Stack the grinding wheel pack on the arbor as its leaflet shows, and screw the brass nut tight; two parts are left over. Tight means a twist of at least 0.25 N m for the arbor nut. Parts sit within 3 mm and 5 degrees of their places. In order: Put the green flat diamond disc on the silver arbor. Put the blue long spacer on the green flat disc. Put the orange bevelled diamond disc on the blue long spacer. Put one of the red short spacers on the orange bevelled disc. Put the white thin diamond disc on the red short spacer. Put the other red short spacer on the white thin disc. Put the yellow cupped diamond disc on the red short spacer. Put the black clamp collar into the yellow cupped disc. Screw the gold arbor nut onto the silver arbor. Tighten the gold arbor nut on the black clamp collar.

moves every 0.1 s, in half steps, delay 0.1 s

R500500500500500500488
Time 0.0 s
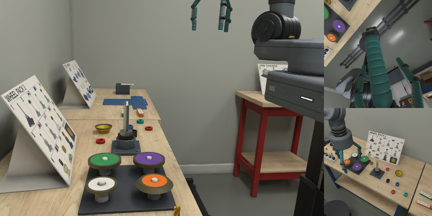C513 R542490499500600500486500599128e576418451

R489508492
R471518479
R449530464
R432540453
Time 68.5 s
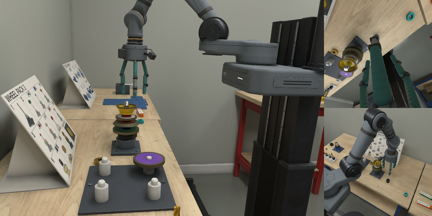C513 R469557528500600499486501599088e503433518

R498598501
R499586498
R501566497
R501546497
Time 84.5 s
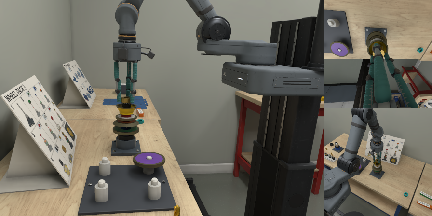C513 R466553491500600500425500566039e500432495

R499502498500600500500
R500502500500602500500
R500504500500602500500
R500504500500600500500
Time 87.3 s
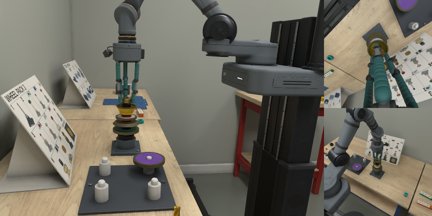C513 R466553491500600500526500404039e501432485

R501502497500450500500
R500500500500412500500
R498500501500394500500
R498500501500392500500
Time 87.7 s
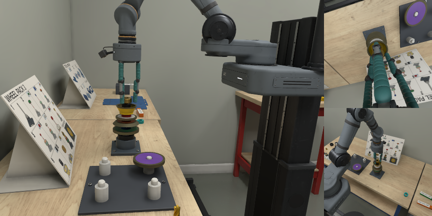C513 R466554490500600500567500425047e501432486

R500500500500390500500
R500500500500392500500
R500500500498390501500
R500500500498392501500
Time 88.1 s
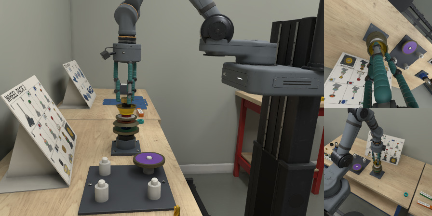C513 R466554490500600501600500499047e500432487

R501500502500392500500
R500500500500392500500
R500500500499390498500
R500500500499392498500
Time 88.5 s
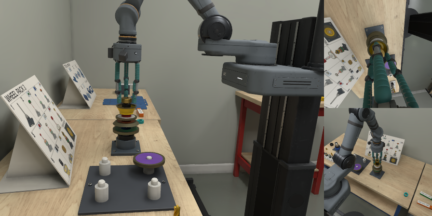C513 R466554490500600500569500572047e500431490

R500500500500392500500
R500500500500390500500
R500500500500390500500
R500500500500390500500
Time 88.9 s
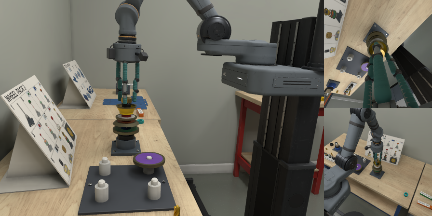C513 R466553490500600500494500600047e500431492

R500500500500392500500
R500500500499392498500
R500500500499392498500
R500500500500392500500
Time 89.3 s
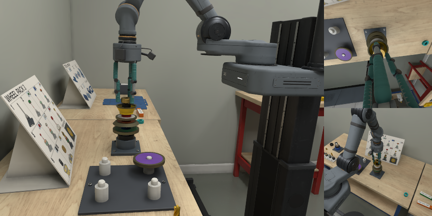C513 R466553490500600500422500563047e500432494

R500500500500392500500
R500500500500392500500
R500500500500392500500
R500500500500392500500
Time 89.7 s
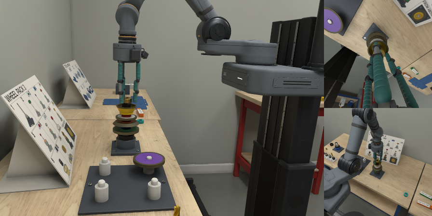C513 R466554490500600500401500486047e501432496

R500500500500392500500
R500500500500400500500
R500500500500436500500
hold
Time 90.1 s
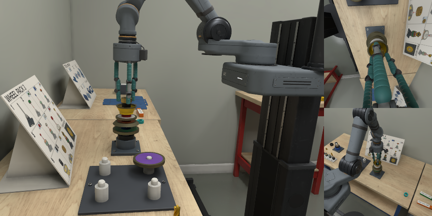C513 R466553490500600500438500422047e501433497

hold
hold
R500500500500504500480
R500500500500512500500
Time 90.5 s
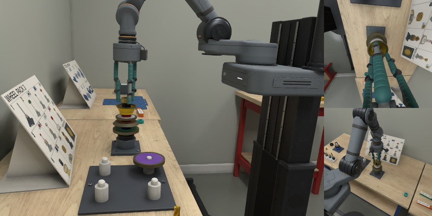C513 R466553490500600500440500420047e501433497

R500500500500550500500
R500500500500588500500
R499500498500606500500
R499500498500608500500
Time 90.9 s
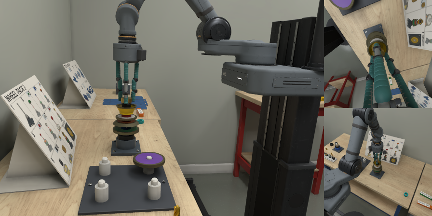C513 R466554491500600500411500454038e501432497

R499500498498610501500
R499500498498610501500
R499500498500608500500
R499500498498610501500
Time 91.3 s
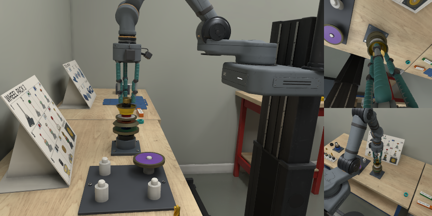C513 R466554491500600500406500534038e500432495

R499500498498610501500
R499500498498610501500
R499500498498610501500
R499500498498610501500
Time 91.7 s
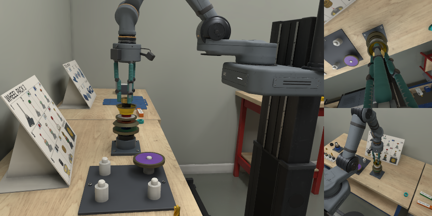C513 R466554491500600500461500592037e500432493

R501500497498608501500
R501500497500608500500
R501500497500610500500
R501500497499610503500
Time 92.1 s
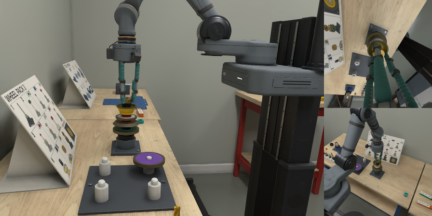C513 R466554491501600500541500591037e500431491

R501500497501610502500
R501500497500610500500
R499500498500610500500
R501500497500608500500
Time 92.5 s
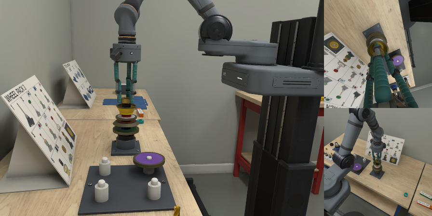C513 R466554491500600500595500532037e500432489

R501500497500610500500
R501500497500610500500
R501500497500608500500
R501500497500610500500
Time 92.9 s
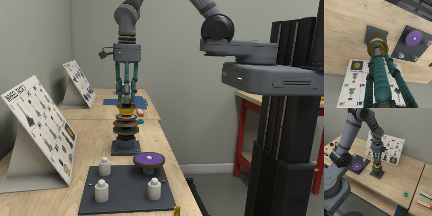C513 R466554491500600500588500452037e500432487

R501500497500608500500
R501500497500600500500
R501500497500564500500
hold
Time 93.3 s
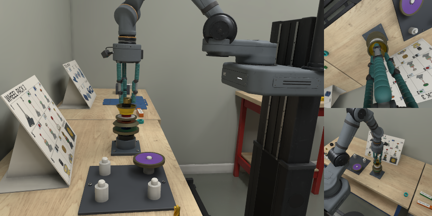C513 R466554491500600500531500405037e501433485

hold
hold
R501500497500496500510
R501500497500486500509
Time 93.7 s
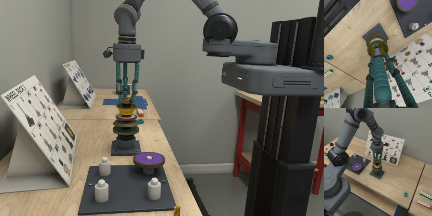C513 R466554491500600500527500404038e501433485

R500500500500450500500
R499500503500412500500
R499500503500396500500
R500500500500392500500
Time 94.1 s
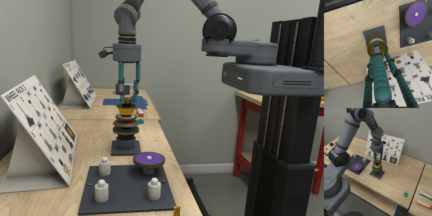C513 R466554490500600500567500426047e501433485

R500500500500390500500
R500500500500392500500
R500500500500392500500
R500500500500390500500
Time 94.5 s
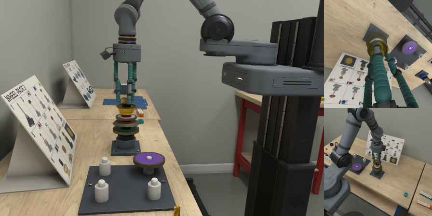C513 R466554490500600501600500498047e500432487

R500500500499392498500
R500500500499392498500
R500500500498390501500
R500500500498392501500
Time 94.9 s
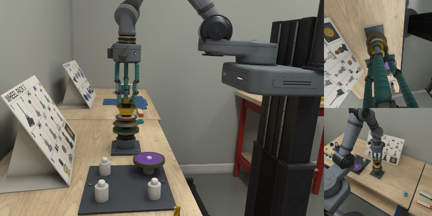C513 R466554490500600501569500572047e500432489

R500500500500392500500
R500500500499392498500
R500502500499392498500
R500500500500390500500
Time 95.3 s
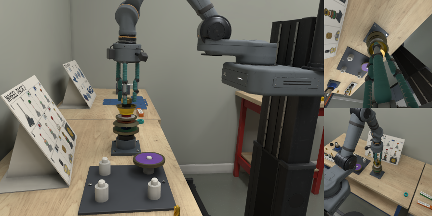C513 R466554490500600500495500600047e500431491

R500500500500390500500
R500500500500392500500
R500500500500392500500
R500500500500390500500
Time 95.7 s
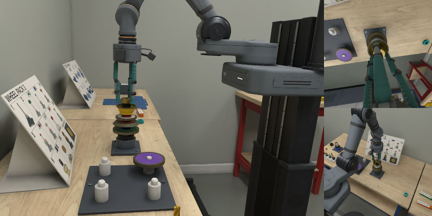C513 R466554490500600500423500564047e500432493

R500500500500392500500
R500500500500392500500
R500500500500394500500
R500500500500392500500
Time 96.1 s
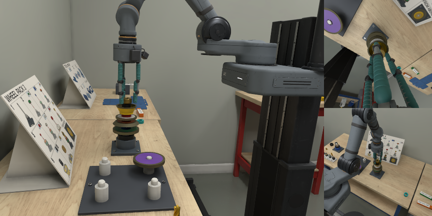C513 R466554490500600500401500487047e500432495

R500500500500392500500
R500500500500398500500
R500500500500436500500
R500500500500478500500
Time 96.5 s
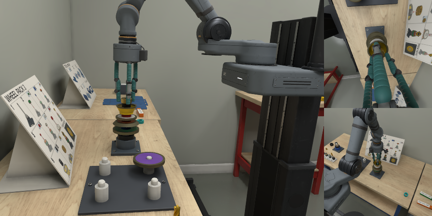C513 R466554490500600500437500423047e501433497

hold
hold
R500500500500504500480
R500500500500512500500
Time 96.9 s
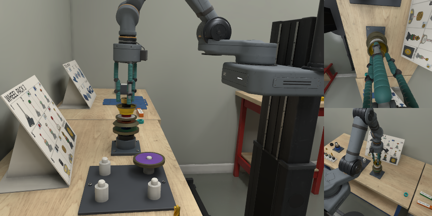C513 R466554490500600500439500421046e501433497

R500500500500550500500
R500500500499588498500
R499500498499606498500
R499500498500608500500
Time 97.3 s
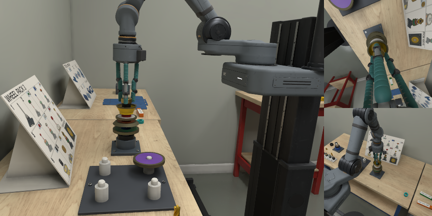C513 R466554491500600500410500456038e501432497

R501500497500608500500
R501500497500608500500
R501500497500608500500
R501500497500608500500
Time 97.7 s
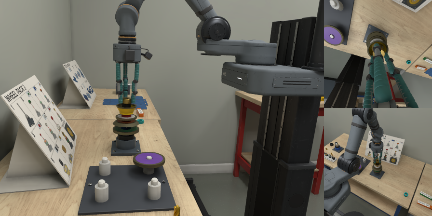C513 R466554491500600500406500535037e500432495

R501500497500608500500
R501500497500610500500
R501500497500608500500
R501500497500610500500
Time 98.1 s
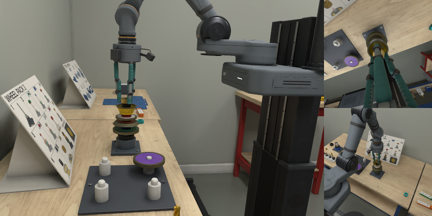C513 R466554491500600500462500593037e500432493

R501500497500608500500
R501500497500610500500
R501500497500610500500
R501500497500610500500
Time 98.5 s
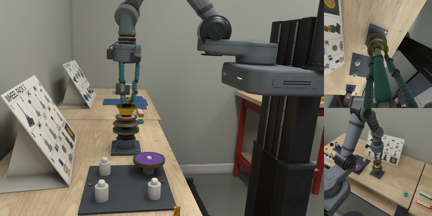C513 R466554491500600500542500591037e499432491

R501500497500608500500
R501500497500608500500
R501500497500610500500
R501500497500610500500
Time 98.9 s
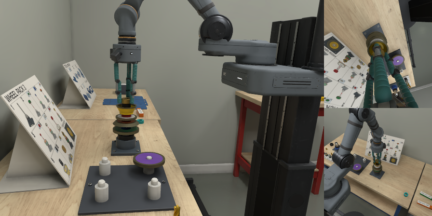C513 R466554491500600500595500531037e499432489

R501500497500608500500
R501500497500608500500
R501500497500608500500
R501500497500608500500
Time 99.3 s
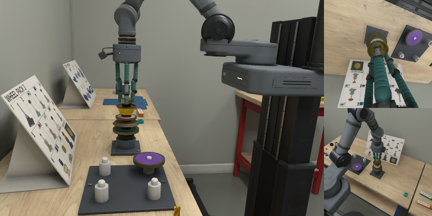C513 R466554491500600500587500451037e500432487

R501500497500608500500
R501500497500600500500
R501500497500564500500
hold
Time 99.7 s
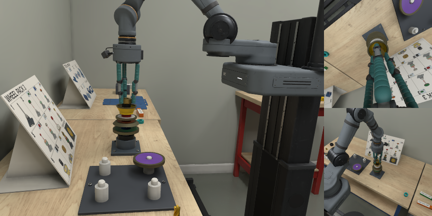C513 R466554491500600500531500405037e501433485

R501500497500504500500
hold
hold
R501500497500496500510e498496505
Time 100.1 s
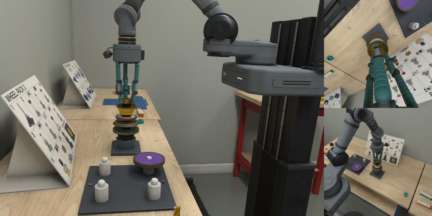C513 R466554491500600500526500403037e501433484

R501500497500486500500
R500500500500448500500
R498500501501410502500
R500500500500394500500
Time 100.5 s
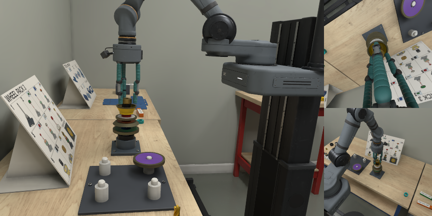C513 R466554490500600500551500414047e500433485

R500500500500392500500
R500500500500392500500
R500500500500392500500
R500500500499392498500
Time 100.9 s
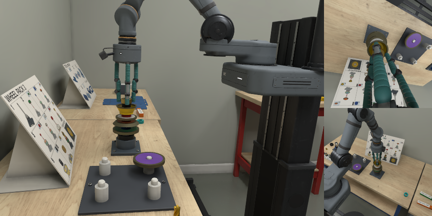C513 R466554490500600501597500477047e500432487

R501500502499390498500
R498500501498392501500
R500500500498392501500
R500500500500390500500
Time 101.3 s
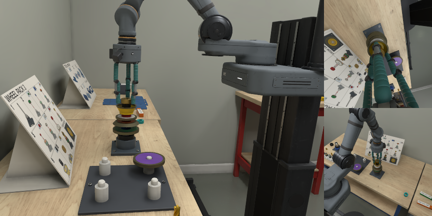C513 R465554490500600500583500556047e499432489

R500500500500392500500
R500500500500392500500
R500500500500392500500
R500500500499390498500
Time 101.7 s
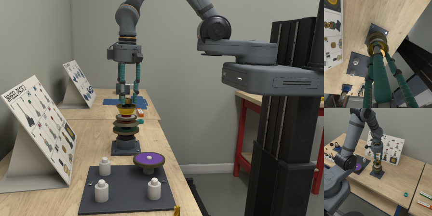C513 R466554490500600500516500599047e500432491

R500500500499390498500
R500500500500392500500
R500500500500394500500
R500500500500392500500
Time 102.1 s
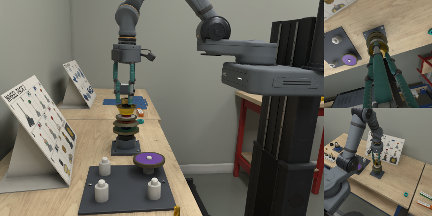C513 R466554490500600500438500579047e500432493

R500500500500390500500
R500500500500390500500
R500500500500390500500
R500500500500392500500
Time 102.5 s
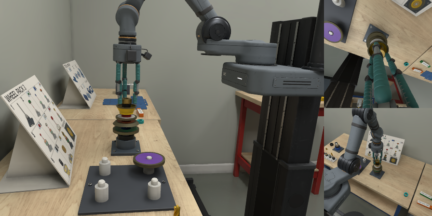C513 R466554490500600500400500508047e500432495

R500500500500392500500
R500500500500392500500
R500500500500400500500
R500500500500436500500
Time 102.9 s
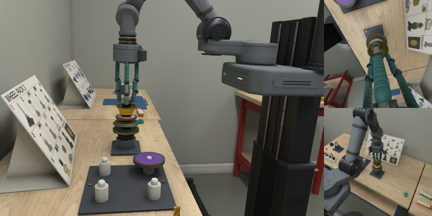C513 R466554490500600500426500433047e501433497

hold
hold
hold
R500500500500504500479
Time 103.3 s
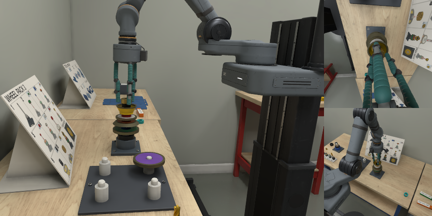C513 R466554490500600500439500420047e501433497

R500500500500514500500
R500500500500550500500
R500500500500588500500
R499500498500606500500
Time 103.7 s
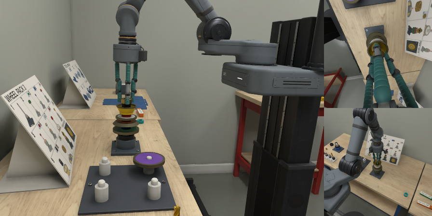C513 R466554491500600500421500439038e501433497

R499500498499610498500
R499500498499610498500
R501500497500608500500
R501500497500608500500
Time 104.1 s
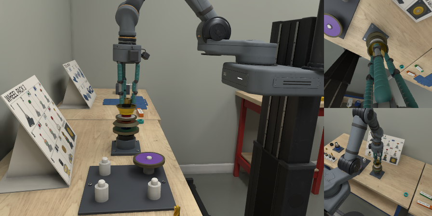C513 R466554491500600500401500516037e500432496

R501500497500610500500
R501500497500610500500
R501500497500608500500
R501500497500608500500
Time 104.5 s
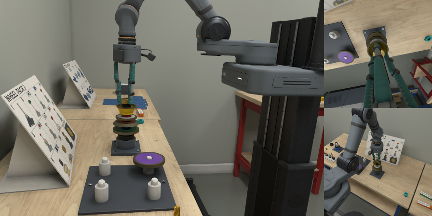C513 R466554491500600500444500583037e499432494

R501500497498608501500
R501500497498608501500
R501500497500610500500
R501500497500610500500
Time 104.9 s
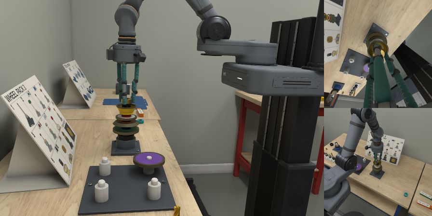C513 R466554491500600500522500597037e499432492

R501500497500610500500
R501500497500608500500
R501500497500610500500
R501500497500608500500
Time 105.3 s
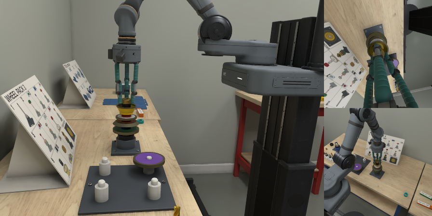C513 R466554491501600500587500550037e499432490

R501500497501608502500
R501500497501610502500
R501500497500608500500
R501500497500608500500
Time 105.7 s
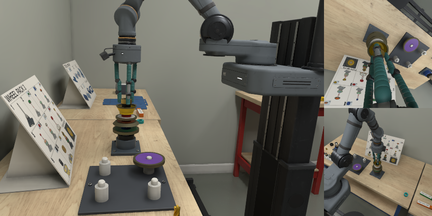C513 R466554491500600500596500471037e499432488

R501500497500610500500
R501500497500610500500
R501500497500602500500
R501500497500564500500
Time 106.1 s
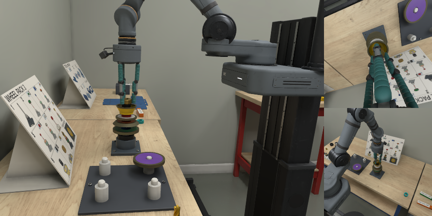C513 R466555491500600500544500410037e500433486

R501500497500522500500
hold
hold
R501500497500496500510
R501500497500488500500
